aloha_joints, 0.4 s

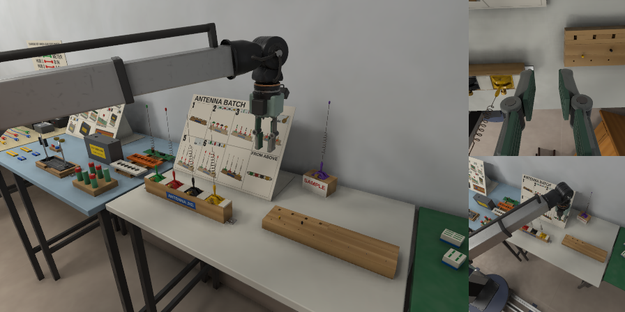R joints -59 96 195 195 0 -96 149, 488 722 208, 0 0 -100, 100 0 0, 24. Torso joints 652. Base. Camera 796 122 476, -51 76 -41, 83 55 -2
[-1.025, 1.681, 0.195, 0.195, 0.003, -1.683, 2.596, 0.25, 0.652, 0.000, 0.000, 0.000]

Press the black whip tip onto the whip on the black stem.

[-0.901, 1.584, 0.213, 0.213, 0.000, -1.582, 2.472, 0.25, 0.652, 0.000, 0.000, 0.000]
